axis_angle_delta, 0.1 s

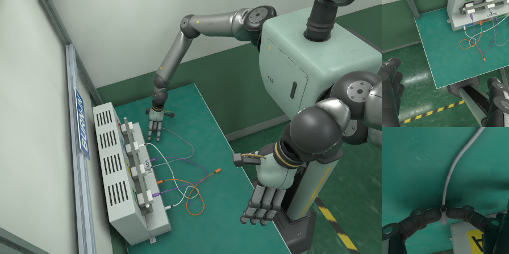R 538 -476 11, 34 -2 -94, 24 97 7, 5, tips 0 -14 128, 23 96 135, 0 8 130, -23 87 140. L 380 269 545, 32 -17 -93, -36 -93 5, 126, tips 0 76 145, 23 -74 147, 0 -74 147, -23 -74 147. Base. Camera 555 506 1110, -15 -63 -76, -94 34 -10

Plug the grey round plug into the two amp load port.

right position: -1.6 0.3 3.3; rotation: 0.89 -0.18 0.42 8.4; gripper: 0.0; thumb: 0.0 1.3 -0.9; index: 0.0 -0.7 0.5; middle: 0.0 -2.0 -1.4; ring: 0.0 -0.7 0.4
left position: -0.1 0.0 0.0; rotation: -0.15 -0.98 -0.11 0.1
base: 0.0 0.0 0.0
